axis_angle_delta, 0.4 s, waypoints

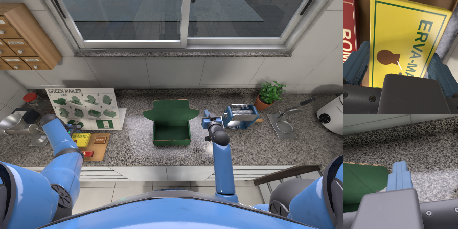R 556 -210 203, 92 7 -37, 7 -100 -1, 0. L 468 618 43, 0 0 -100, 100 0 0, 90. Base. Head -1 56. Camera 103 0 850, 57 -1 -82, -1 -100 0

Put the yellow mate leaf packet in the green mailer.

right position: 0.0 -0.1 0.0; gripper: 0.0
left position: 0.2 -5.0 7.3; rotation: 0.09 -1.00 0.02 0.6; gripper: 8.4
base: 0.0 0.0 0.0
